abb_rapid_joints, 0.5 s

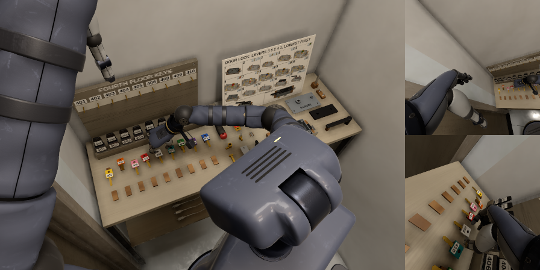R joints 45 39 -60 88 68 -50 -36, 571 -144 55, 17 -7 -98, 37 93 0, 22, tips 15 21 124, 15 73 125, 6 44 74, -10 40 66, -22 39 59. L joints 155 12 -91 59 112 -108 50, 413 48 762, 0 0 -100, -100 0 0, 96, tips 15 12 123, 21 -106 124, 4 -106 125, -13 -107 122, -28 -104 102. Torso joints 816. Base. Camera 53 176 1061, 37 -40 -84, -73 -69 1
T_ROB_R: MoveAbsJ [45.3,39.2,-60.0,87.8,68.4,-50.4,-35.6], vmax, fine, tool0;
T_ROB_R: g_MoveTo 22.5;
T_ROB_R: Set_thumb [14.9,20.8,123.9];
T_ROB_R: Set_index [15.5,72.9,124.9];
T_ROB_R: Set_middle [6.5,43.8,74.0];
T_ROB_R: Set_ring [-9.9,40.2,65.8];
T_ROB_R: Set_little [-21.6,38.7,59.1];
T_ROB_L: MoveAbsJ [155.1,12.2,-91.0,58.9,111.6,-108.0,49.9], vmax, fine, tool0;
T_ROB_L: g_MoveTo 96.0;
T_ROB_L: Set_thumb [15.0,12.0,123.1];
T_ROB_L: Set_index [21.1,-105.7,124.2];
T_ROB_L: Set_middle [4.0,-106.2,125.3];
T_ROB_L: Set_ring [-12.5,-106.9,121.5];
T_ROB_L: Set_little [-28.1,-104.4,102.2];
Set_torso [816.0];
Set_base [0.0,0.0,0.0];

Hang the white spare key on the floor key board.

T_ROB_R: MoveAbsJ [44.0,35.2,-60.9,80.6,69.1,-47.2,-40.5], vmax, fine, tool0;
T_ROB_R: g_MoveTo 22.3;
T_ROB_R: Set_thumb [15.0,21.2,123.9];
T_ROB_R: Set_index [15.0,72.4,124.9];
T_ROB_R: Set_middle [6.5,44.0,73.5];
T_ROB_R: Set_ring [-10.0,40.2,65.9];
T_ROB_R: Set_little [-21.4,38.7,59.1];
T_ROB_L: MoveAbsJ [155.2,12.1,-91.0,58.9,111.7,-108.1,50.0], vmax, fine, tool0;
Set_base [0.1,0.0,0.0];
